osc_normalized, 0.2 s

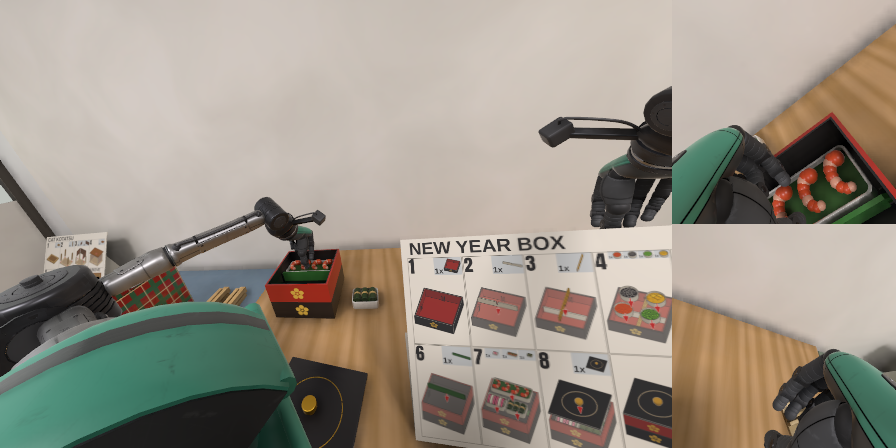R 657 134 238, 7 2 -100, 95 31 8, 18, tips 15 30 124, 20 63 125, 3 63 126, -13 63 122, -28 66 110. L 335 629 107, 0 2 -100, -69 -72 -1, 16, tips 15 -24 124, 15 -67 125, 6 -44 69, -10 -40 61, -21 -39 55. Base. Head 57 17. Camera 140 78 450, 45 80 -39, 83 -54 -16

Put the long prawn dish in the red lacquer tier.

[0.000, 0.000, 0.000, 0.000, 0.000, 0.000, 0.63, 0.000, 0.000, 0.000, 0.000, 0.000, 0.000, 0.000, 0.000, 0.000, 0.000, 0.000, 0.000, 0.000, 0.000, 0.000, 0.012, 0.017, 0.000, 0.000, 0.000, 0.000, 0.99, 0.000, 0.013, -0.001, -0.001, -0.012, -0.002, 0.000, 0.000, -0.012, 0.000, -0.006, -0.005, -0.003, -0.007, -0.009, 0.000, 0.000, 0.000, 0.000, 0.000]
